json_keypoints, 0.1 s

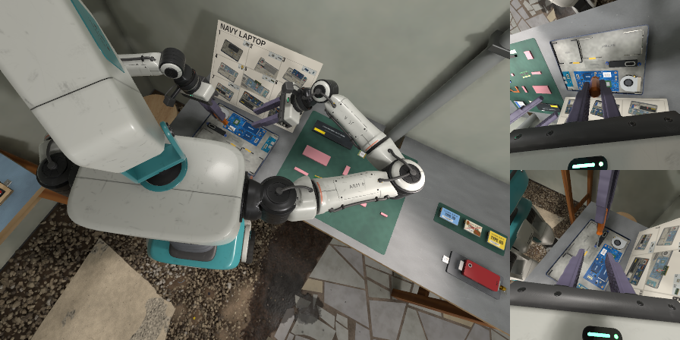R 377 -166 191, 0 71 -71, 100 0 -1, 44. L 386 -26 163, 0 -38 -92, 41 84 -35, 20. Base. Camera -73 -191 940, 33 1 -95, 12 -99 3
{"right": {"points": [376.9, -250.6, 276.1, 344.6, -165.7, 191.4, 408.7, -165.9, 191.0]}, "left": {"points": [386.1, 19.8, 274.2, 394.0, -9.1, 156.3, 377.5, -42.9, 170.3]}, "base": [0.0, 0.0, 0.000]}

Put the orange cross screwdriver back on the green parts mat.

{"right": {"points": [376.6, -196.9, 280.7, 344.7, -111.6, 196.2, 408.8, -111.9, 196.0]}, "left": {"points": [382.5, 71.7, 255.0, 384.4, 17.5, 147.0, 378.1, -6.6, 163.0]}, "base": [-0.1, 0.0, 0.000]}
